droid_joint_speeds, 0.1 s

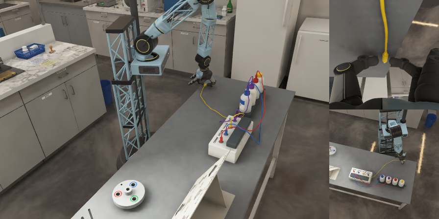R joints 6 46 16 141 138 16 62, 452 164 13, 6 38 -92, -96 27 5, 25, tips 0 -26 157, 30 121 160, 0 23 159, -30 124 157. Torso joints 629. Base. Camera 534 -1726 1039, -18 82 -55, 98 18 -6

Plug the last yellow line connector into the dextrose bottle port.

[-0.10, 0.11, -0.10, -0.04, 0.05, 0.10, -0.05, 0.86, 0.000, -0.067, 0.022, 0.000, 0.039, -0.039, 0.000, 0.080, 0.032, 0.000, 0.074, -0.053, 0.000, 0.000, 0.000, 0.00]
